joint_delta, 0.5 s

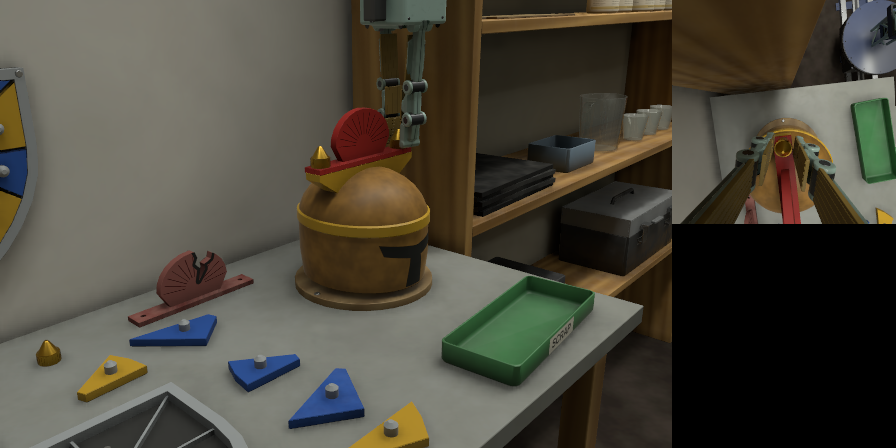R joints -33 44 99 0 38 -42, 702 442 236, 0 0 -100, -97 24 0, 33. Torso joints 212. Camera 49 1241 420, 68 -67 -32, -71 -71 -3

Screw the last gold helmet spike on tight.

R502504491501506029500
